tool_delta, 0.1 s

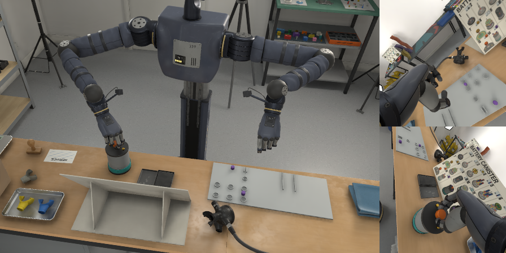R -271 967 989, 0 100 1, 64 1 -77, 21, tips 15 26 124, 23 62 125, 6 63 126, -9 40 64, -21 39 58. L 289 878 889, 0 100 0, 27 -1 96, 15, tips 17 -26 107, 17 -68 108, 6 -43 74, -10 -41 66, -22 -39 60. Base. Camera 1112, 2 66 75, 100 -3 0

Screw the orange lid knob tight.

R500500500499500539484t501512497i499494498m500492496r500500497l501501498 L500500500500500500501i500500500m500500500l500500500 B500500500
